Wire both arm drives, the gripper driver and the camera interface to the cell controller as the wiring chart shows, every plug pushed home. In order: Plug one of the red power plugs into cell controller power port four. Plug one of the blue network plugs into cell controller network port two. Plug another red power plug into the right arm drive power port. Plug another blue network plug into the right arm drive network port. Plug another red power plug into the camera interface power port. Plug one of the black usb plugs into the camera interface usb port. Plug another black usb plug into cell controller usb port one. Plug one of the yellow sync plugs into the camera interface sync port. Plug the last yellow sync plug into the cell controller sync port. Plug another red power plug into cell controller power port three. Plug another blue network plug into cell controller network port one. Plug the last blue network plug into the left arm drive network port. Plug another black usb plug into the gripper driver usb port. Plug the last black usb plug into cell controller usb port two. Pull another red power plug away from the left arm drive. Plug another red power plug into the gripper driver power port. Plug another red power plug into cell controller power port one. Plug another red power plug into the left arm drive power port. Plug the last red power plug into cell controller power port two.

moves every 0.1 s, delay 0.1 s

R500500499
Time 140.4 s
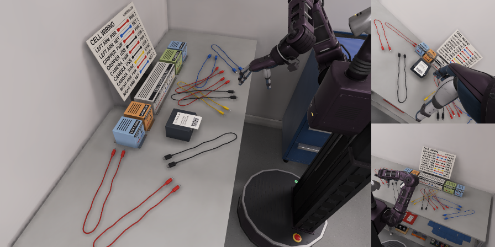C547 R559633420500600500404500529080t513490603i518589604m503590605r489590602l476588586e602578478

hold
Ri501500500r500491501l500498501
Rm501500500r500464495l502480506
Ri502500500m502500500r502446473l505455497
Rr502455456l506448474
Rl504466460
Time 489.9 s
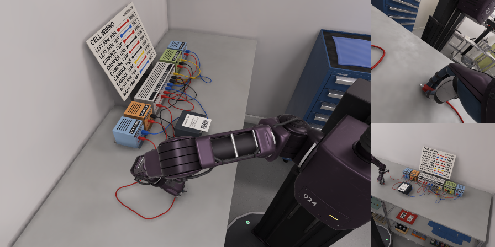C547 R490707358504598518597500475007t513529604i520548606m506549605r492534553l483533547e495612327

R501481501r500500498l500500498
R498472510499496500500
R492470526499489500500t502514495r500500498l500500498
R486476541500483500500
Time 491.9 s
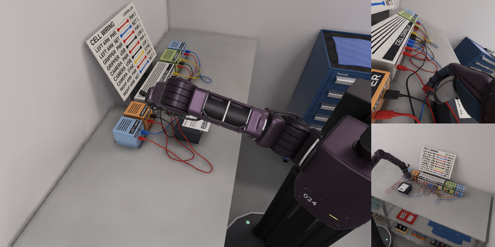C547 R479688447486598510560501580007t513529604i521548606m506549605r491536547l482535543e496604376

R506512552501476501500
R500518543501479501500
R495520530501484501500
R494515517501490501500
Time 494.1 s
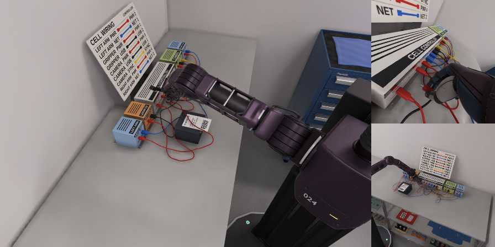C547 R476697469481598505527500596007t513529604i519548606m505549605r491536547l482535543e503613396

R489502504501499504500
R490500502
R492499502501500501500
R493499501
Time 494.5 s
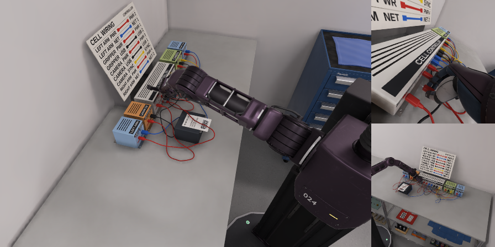C547 R472697470477597506526500597007t512529604i519548606m505549605r491536547l482535543e504616397

R495500501
R495499500
R497499500
R497499499
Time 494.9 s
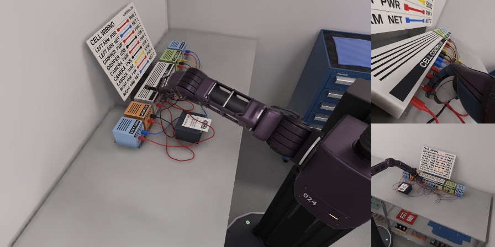C547 R470697471478597506526500597007t512529604i519548606m505549605r491536547l482535543e504617398

hold
R498499499
R498499499
Rm500496499
hold
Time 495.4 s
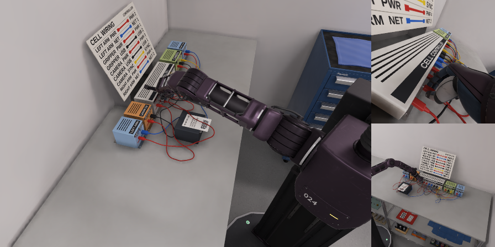C547 R469697471478597506526500596007t512529604i519548606m505549605r491536547l482535543e504618398

hold
Rt503520492i498487495m500492497
Rt503526489i498484493m500490495
R497500498
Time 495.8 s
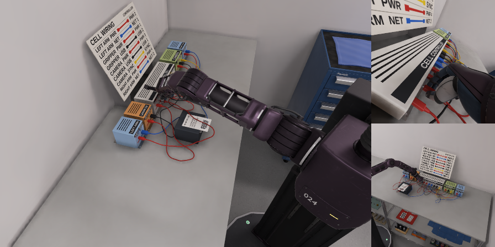C547 R469697471478597506526500596006t512529604i520548606m506549605r491536547l482535543e504618398

R495500498t503526488m499490495
R492499498
R491499499
R490500499
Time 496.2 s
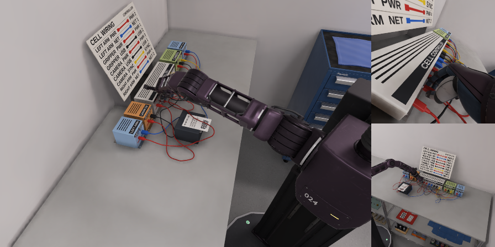C547 R469697472478597506527500596006t511529604i523547606m505548605r491536547l482535543e504619398

R490500498t505526488i494485493
R489500498
R488500498
Rt508526488i497483493m500489495
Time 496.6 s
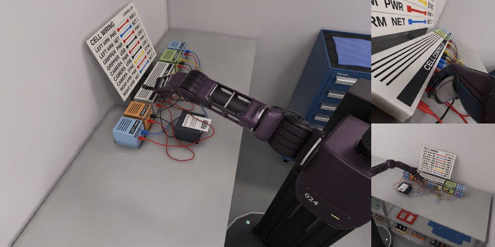C547 R467698472478597506527500596006t509530604i518548606m505549605r491536547l482535543e505621399

hold
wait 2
Rt511525488
R496501497
R498500498
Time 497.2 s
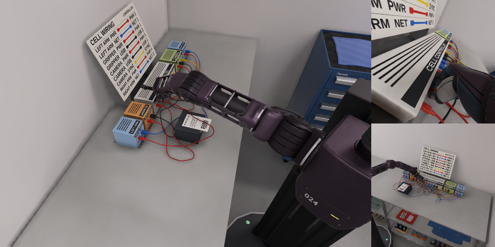C547 R466697472478597506526500596006t509530604i514549606m506549605r491536547l482535543e505621399

R500500498
R502500498
R503500498
hold
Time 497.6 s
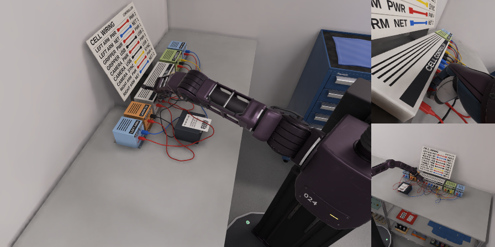C547 R467697472477597506526500597006t510529604i514548606m506548605r491536547l482535543e505620399

hold
R502499498t507520492i503487495m499492496
Rt502507498i502495499m499497499
R501497498t500499500i499501500m500501500
R501495498t499497500i497503500m500503500
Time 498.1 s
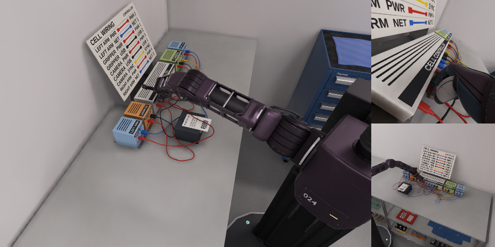C547 R467697472477597506526500597008t511528604i518549606m506549605r491536547l482535543e505619398

R502489497t500495500i496504500m500505500
R505483497t501496500i500505499r500498502l500500502
R508480496t502498500i502504499r500499503l500499502
R510482496i504502499r500498506l501498505
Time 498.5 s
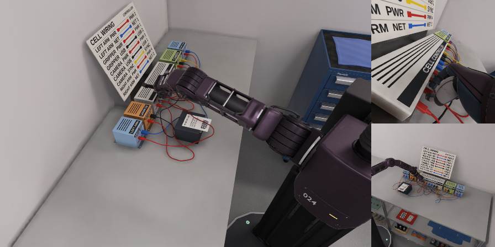C547 R468693471477597506526500597017t511524604i515553606m506554605r491535548l482535544e504614397

R508488497r500500504l500499503
Rr500500502
Ri502500500r500500502l500500501
Rm499500500l500500501
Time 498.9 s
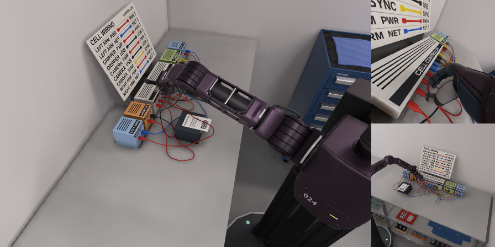C547 R470689471477597506526500597018t512524604i518554605m506554605r492535552l482533547e504610396

hold
R504493497t501488500i500513500m500513500r500500502l500500501
R508483496t501481500i500520500m500520500l500500501
R519476493
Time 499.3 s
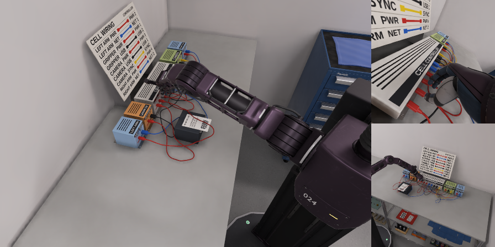C547 R471688470477597506526500597028t512519604i520560605m505560606r492534555l482533548e504607395

R533476489t500489500l501500501
R545480486
R551483484
R553486483
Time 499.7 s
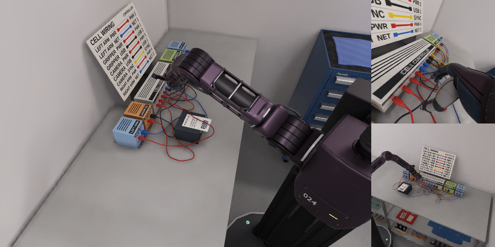C547 R484679467477597506526500597057t513504604i520574605m505574605r492534556l482533549e508592391

R553487483
R552488483
R552488484
R552488484
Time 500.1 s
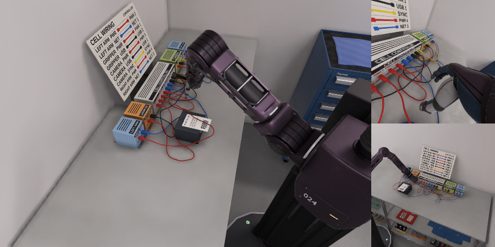C547 R505674461477597506526500597057t513504604i520574605m505574605r492534556l482533549e516581391

R550488484
R543490486e517485501
R535492488e509491499
R522495492e503496499
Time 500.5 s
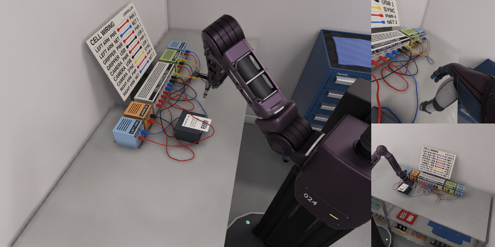C547 R524670456477597506526500597057t513504604i520574605m505574605r492534556l482533549e523574391

R510497495e500499499
R502499498
hold
hold
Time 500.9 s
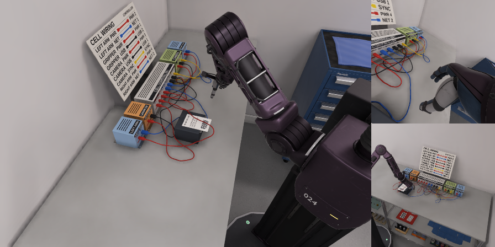C547 R528669455477597506526500597057t513504604i520574605m505574605r492534556l482533549e523574391

hold
hold
hold
hold
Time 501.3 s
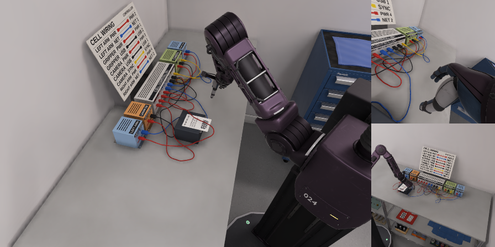C547 R528669455477597506526500597057t513504604i520574605m505574605r492534556l482533549e523574391

hold
hold
hold
hold
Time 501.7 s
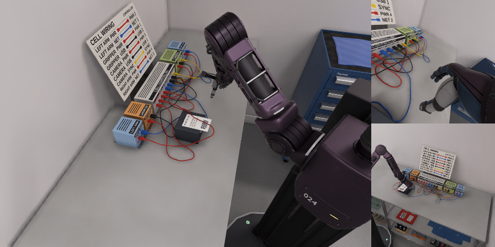C547 R528669455477597506526500597057t513504604i520574605m505574605r492534556l482533549e523574391

done
